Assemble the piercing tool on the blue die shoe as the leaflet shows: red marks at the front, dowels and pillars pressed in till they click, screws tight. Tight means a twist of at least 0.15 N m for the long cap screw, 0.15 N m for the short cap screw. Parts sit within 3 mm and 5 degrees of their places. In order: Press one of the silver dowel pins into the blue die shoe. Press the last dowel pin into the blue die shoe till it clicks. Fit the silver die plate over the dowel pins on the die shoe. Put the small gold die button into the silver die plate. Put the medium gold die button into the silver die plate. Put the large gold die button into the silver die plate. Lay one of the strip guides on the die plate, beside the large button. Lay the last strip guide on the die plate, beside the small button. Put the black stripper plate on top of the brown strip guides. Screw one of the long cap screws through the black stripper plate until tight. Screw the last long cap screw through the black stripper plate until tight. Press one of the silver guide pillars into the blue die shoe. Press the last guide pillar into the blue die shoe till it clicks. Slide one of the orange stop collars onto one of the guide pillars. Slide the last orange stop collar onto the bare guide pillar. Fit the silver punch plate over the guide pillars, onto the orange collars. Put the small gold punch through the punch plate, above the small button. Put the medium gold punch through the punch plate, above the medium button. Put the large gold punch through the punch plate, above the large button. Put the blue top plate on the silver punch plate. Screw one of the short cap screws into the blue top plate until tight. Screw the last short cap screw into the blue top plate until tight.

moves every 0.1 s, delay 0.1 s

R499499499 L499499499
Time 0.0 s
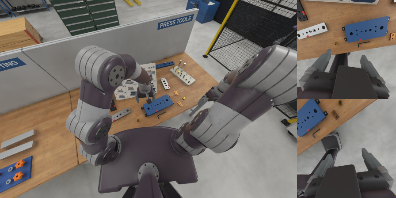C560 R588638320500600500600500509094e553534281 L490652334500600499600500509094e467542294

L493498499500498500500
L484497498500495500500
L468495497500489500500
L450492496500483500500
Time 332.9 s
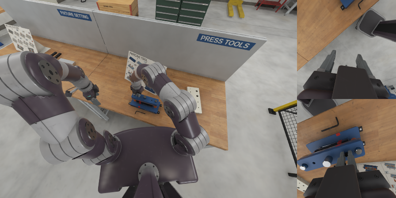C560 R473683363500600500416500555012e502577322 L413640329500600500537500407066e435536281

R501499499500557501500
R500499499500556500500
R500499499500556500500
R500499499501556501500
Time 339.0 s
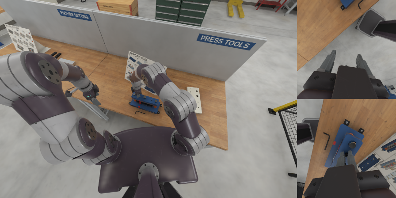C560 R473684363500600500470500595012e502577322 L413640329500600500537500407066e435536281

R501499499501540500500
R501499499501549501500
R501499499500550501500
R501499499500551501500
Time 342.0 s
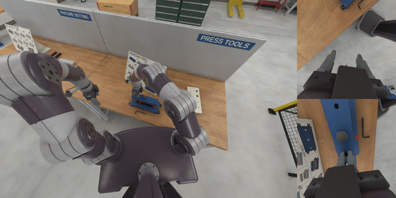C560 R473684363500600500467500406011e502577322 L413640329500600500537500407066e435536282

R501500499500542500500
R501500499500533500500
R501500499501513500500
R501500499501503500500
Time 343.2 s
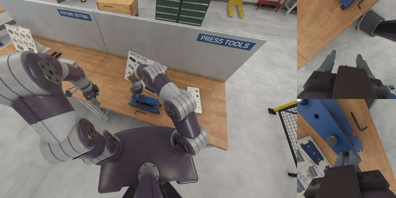C560 R473684363500600500432500426025e502577322 L413640329500600500537500407066e435536281

R521471496500482500500
R536465493500468500500
R551470490500459500500e530463491 Le500501501
R561481489500455499500
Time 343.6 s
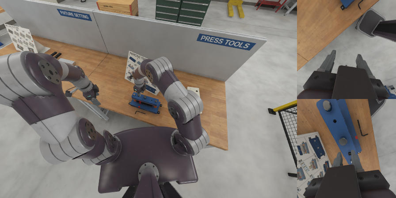C560 R482673362500600501453500412030e508566319 L413640329500600500537500407066e435536281

R566491488499454499500
R568497488499453499500
R569499488500453499500
R570499487500453498500
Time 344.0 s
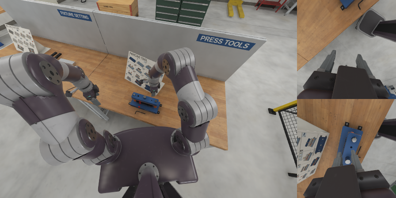C560 R508668358499600500519501402030e523556316 L413640329500600500537500407066e435537282

R570499486500453498500
R570500487500453498500
R569500487499454498500
R570500488499453498500
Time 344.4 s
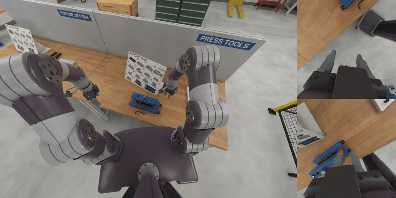C560 R541668352499600501582501443030e543552313 L413640329500600500537500407066e435537282

R569500487500453499500
R568501487500454499500
R564507488500454498500
R558516489500454498500
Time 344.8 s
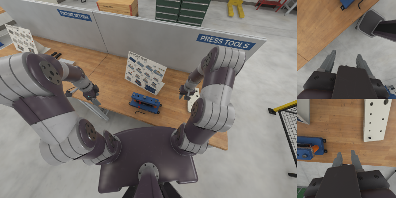C560 R569669347498600501600502508030e559553311 L413640329500600500537500407066e434537282

R549530491500453498500
R541541493500454498500
R532550494501455498500
R525553495501458499500
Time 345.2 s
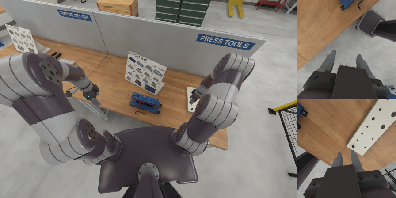C560 R587680344498600500578502563030e570562314 L413640329500600500537500407066e434537282

R518545495501466499500
R513532496501476498500
R507518497501487498500
R502507499500494499500
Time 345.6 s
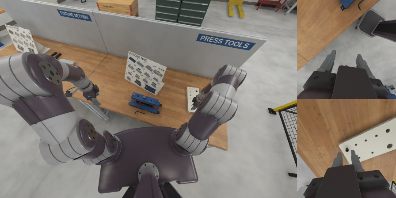C560 R595699343498600500538501593030e579578318 L412640329500600500537500407066e434537281

hold
R499500499
hold
hold
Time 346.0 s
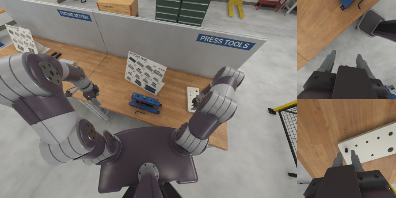C560 R596701343499600500533501594030e580580319 L413640329500600500537500407066e434537282

hold
hold
R499499499
R498499499
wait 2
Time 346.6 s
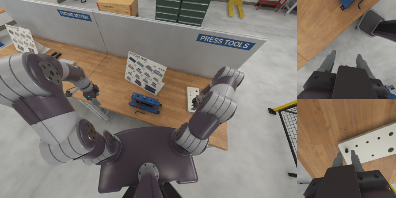C560 R595701343499600500533501594030e580580319 L413640329500600500537500407066e434537282

hold
R500507499
R500514499501500499500
R500516499
R500513500
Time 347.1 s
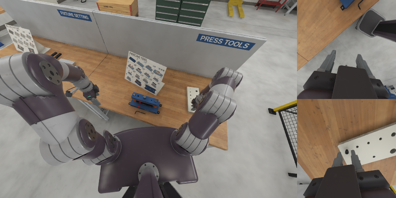C560 R595704342499600500533500594030e580582320 L413640329500600500537500407066e434537282

R499507499
hold
hold
R500498499500500500470
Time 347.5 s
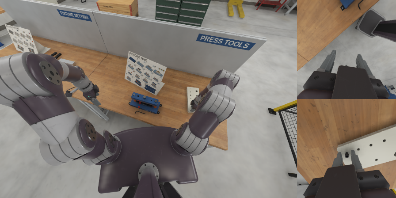C560 R595708342500600500533500594030e580586321 L413640329500600500537500407066e434537282

R500499500
hold
hold
hold
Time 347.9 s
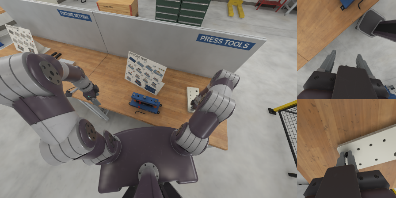C560 R595708343500600500533500594012e581586321 L413640329500600500537500407066e434537282

hold
R500494499
R500488499
R499484499
R498482500500499500500
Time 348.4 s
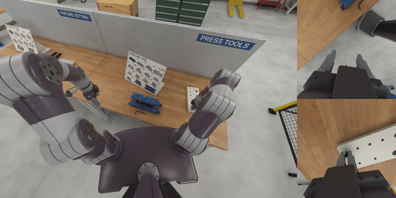C560 R595706343500600500533500594012e580584320 L413640329500600500537500407066e434537282

R491478506500493500500
R482473512500485500500
R473465519500477500500
R467459523499471501500
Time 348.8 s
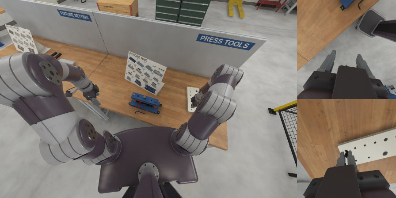C560 R592697346500600501522499597012e575576320 L413640329500600500537500407066e434537282

R464456525499469501500
R463457525500469501500
R460463523500469501500
R457468520500469501500
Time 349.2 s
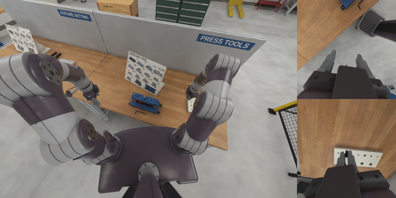C560 R578679356501600500479500598012e563564320 L413640329500600500537500407066e435537282

R452476517500469500500
R447484513500469500500
R442492509499469501500
R440497505499469501500
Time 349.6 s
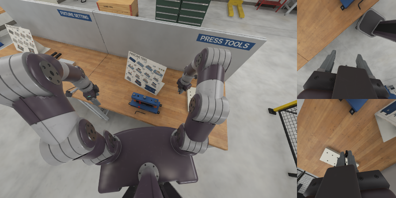C560 R558669364501600501438500579012e550558319 L413640329500600500537500407066e434537282

R440501500500469501500
R440504494500469501500
R441506487500469501500
R442508482500470501500
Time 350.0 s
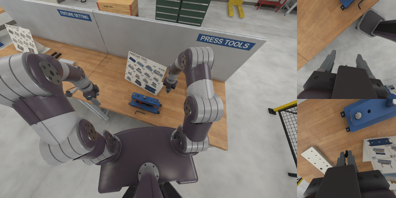C560 R530669364501600500408501538012e532558320 L413640329500600500537500407066e435537281

R446509478500471502500
R451510477500473502500
R461508481500478501500
R473506486500484501500
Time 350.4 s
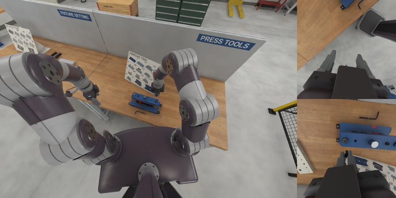C560 R510673357501600501400501502012e523558318 L413640329500600500537500407066e435537282

R486503492499491501500
R495501496
R499500498
hold
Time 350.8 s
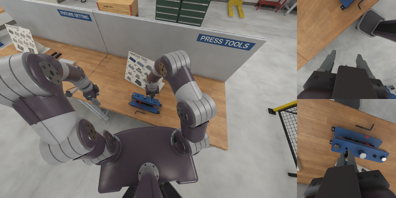C560 R502674353500600500401500487012e518559317 L413641329500600500537500407066e435537282

hold
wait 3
R502499499
hold
R502500499
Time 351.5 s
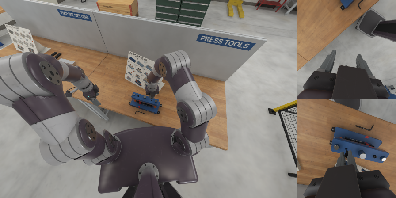C560 R502674353500600500401500487012e518559316 L413640329500600500537500407066e435537282

hold
hold
R500505500
R499510500
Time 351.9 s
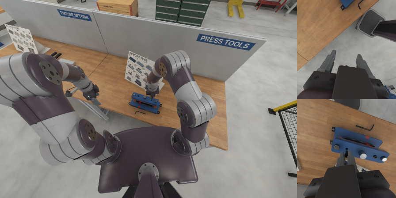C560 R502675353500600500401500487012e518559317 L413640329500600500537500407066e435537282

R500511499501500500500
R501510499
R501510499
R501510499
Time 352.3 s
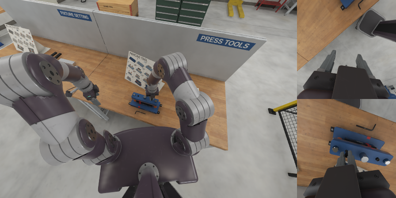C560 R502680353500600500401500487012e517563319 L413641329500600500537500407066e435537282

R501509499
R500508499
R500505499
hold
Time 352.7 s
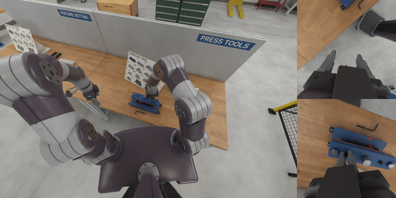C560 R502684353501600501401501487012e516566320 L413640329500600500537500407066e435537282

hold
hold
R500502499500523501500
R500502499500546501500
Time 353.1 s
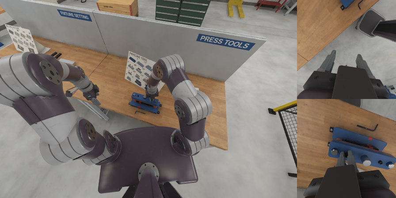C560 R502684353500600501400500491012e516566321 L413641329500600500537500407066e435537282

R500502499500554501500
R500502499500556501500
R500501499500556501500
R500501499500556501500
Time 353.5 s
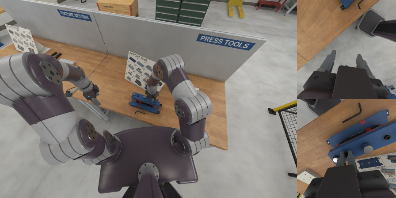C560 R502684353500600501424500565012e516566321 L413640329500600500537500407066e435537282

R500501499500556501500
R500501499500556501500
R500501499500556501500
R500501499500556501500
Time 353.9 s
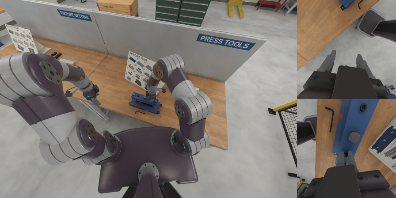C560 R502684353500600500496500600012e517566321 L413640329500600500537500407066e435537282

R500501499501556501500
R500501499501556501500
R500501499500556501500
R500501499500556501500
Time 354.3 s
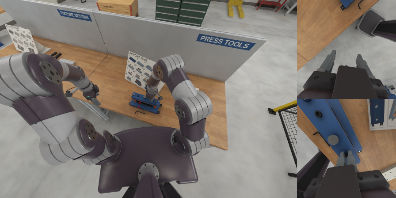C560 R502684353500600501571499571012e516566321 L413640329500600500537500407066e435537282

R500501499500556501500
R500501500500556501500
R500501499500556501500
R500501499501556501500
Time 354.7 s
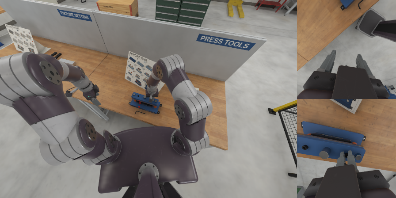C560 R502684353501600500600499496012e516566321 L413640329500600500537500407066e435537282

R500501500501556501500
R500501500501556501500
R500501499501556501500
R500501499501557502500
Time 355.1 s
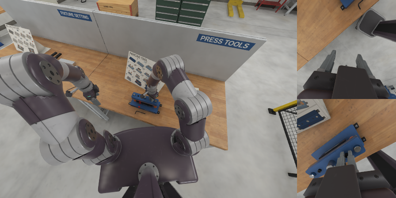C560 R502684353501600500565499424012e516566321 L413640329500600500537500407066e435537282

R500501499501557502500
R500501499501556501500
R500501499500555501500
R500501499500556501500
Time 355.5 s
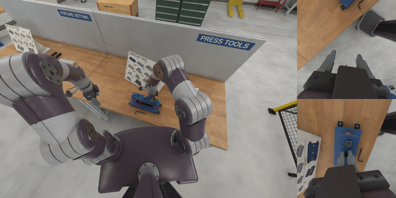C560 R502684353500600500488500401012e516566320 L413640329500600500537500407066e435537282

R500500499501556500500
R500500499501552500500
R500500499500534501500
hold
